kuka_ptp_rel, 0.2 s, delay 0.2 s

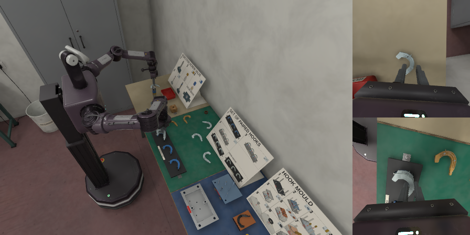R joints 105 33 -120 101 -66 8 -131, 473 -153 63, -1 0 -100, 95 30 -1, 14. L joints 95 40 -125 48 -67 23 88, 593 438 40, 0 0 -100, 25 97 0, 26. Torso joints 703. Base. Camera 205 -1024 1207, 26 62 -74, 92 -39 0

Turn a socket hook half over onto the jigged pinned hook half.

R: PTP_REL {A1 -0.94, A2 -0.31, A3 -0.37, A4 -0.61, A5 0.75, A6 -0.63, A7 -0.23}
R: GRIP(0.3)
